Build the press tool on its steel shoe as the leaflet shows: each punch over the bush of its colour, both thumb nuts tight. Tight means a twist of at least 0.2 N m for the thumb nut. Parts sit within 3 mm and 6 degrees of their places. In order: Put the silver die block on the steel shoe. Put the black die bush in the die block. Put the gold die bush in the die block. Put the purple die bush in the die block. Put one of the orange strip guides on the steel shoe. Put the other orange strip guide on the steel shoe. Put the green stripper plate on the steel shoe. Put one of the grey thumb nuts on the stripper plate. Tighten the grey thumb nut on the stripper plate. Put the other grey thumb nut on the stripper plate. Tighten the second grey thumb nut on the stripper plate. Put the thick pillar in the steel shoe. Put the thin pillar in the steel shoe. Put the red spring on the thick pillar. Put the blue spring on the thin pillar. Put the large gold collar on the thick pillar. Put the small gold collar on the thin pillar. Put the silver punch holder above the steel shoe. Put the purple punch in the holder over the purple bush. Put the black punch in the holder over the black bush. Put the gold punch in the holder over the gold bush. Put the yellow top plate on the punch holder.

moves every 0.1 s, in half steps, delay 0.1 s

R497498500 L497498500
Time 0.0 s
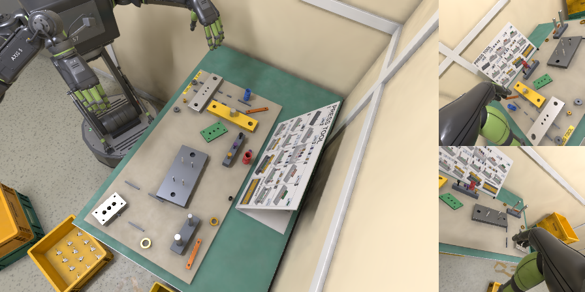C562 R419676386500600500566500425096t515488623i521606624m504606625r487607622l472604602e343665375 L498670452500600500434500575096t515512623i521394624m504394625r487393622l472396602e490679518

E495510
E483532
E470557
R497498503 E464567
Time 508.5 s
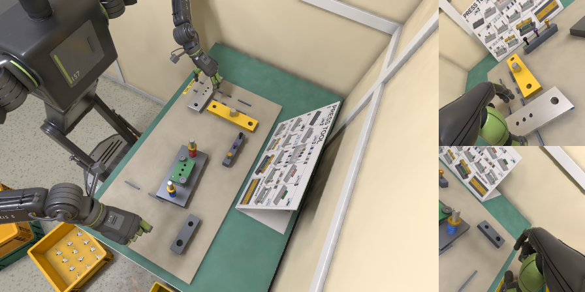C562 R457698290500600500597500475026t516519607i517575608m506544574r490540566l479539559e358641286 L503724444500600500411500545074t515498624i524409626m507409625r490460566l479460559e466649526

L498528501
L498528501
L496526502500502500500
L496526502
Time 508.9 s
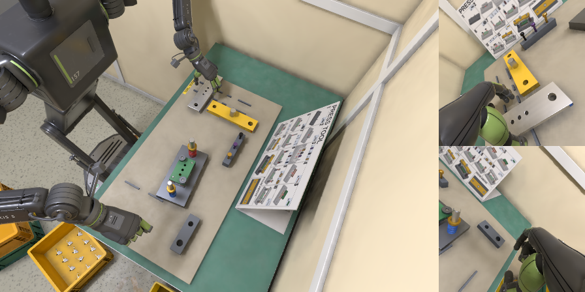C562 R457698290500600500597500475026t516519607i517575608m506544574r490540566l479539559e358641286 L503730444500600500411500545074t515498624i524409626m507409625r490460566l479460559e468650525

L498524501500500500500
L498518501
L498510501
hold
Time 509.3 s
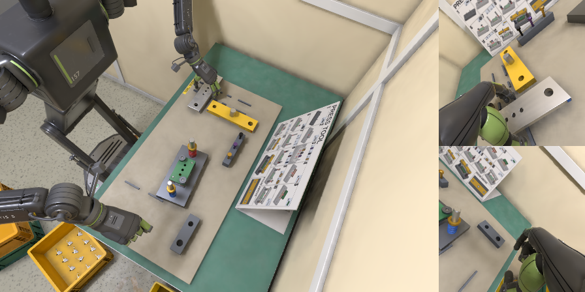C562 R457698290500600500597500475026t516519607i517575608m506544574r490540566l479539559e358641286 L503736444500600500411500545074t515498624i524409626m507409625r490460566l479460559e470651523

hold
Lt500495500i500504500m500505500
hold
Lt500495500m500505500
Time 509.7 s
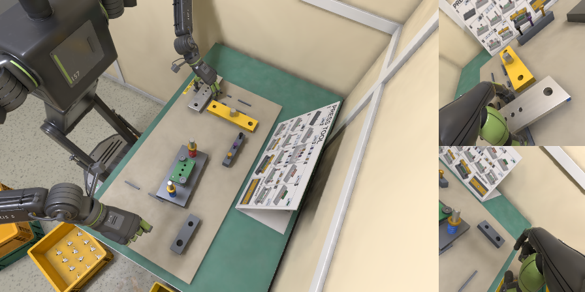C562 R457698290500600500597500475026t516519607i517575608m506544574r490540566l479539559e358641286 L502736444500600500411500545069t515496624i524410626m507412625r490460566l479460559e470652523

Lt500495500i500504500m500505500
Lt500495500i500504500m500505500
Lt500496500i500504500m500505500
Lt500496500i500505500m500505500
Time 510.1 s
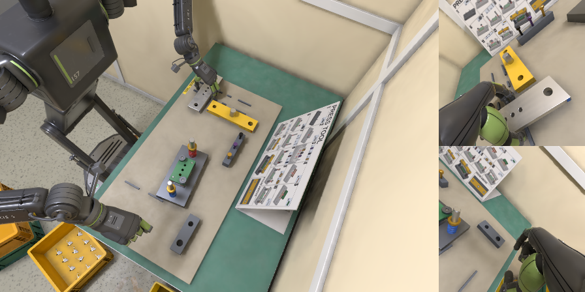C562 R457698290500600500597500475026t516519607i517575608m506544574r490540566l479539559e358641286 L502736444500600500411500545059t515490624i524414625m507417626r490460566l479460559e470652523

Lt500496500m499500500
Lt500496500i500505500
Lt500501500i500505500
L499498503t500496500i500502500m500504499
Lt501482497i499508499m500510497r500500498l500500498
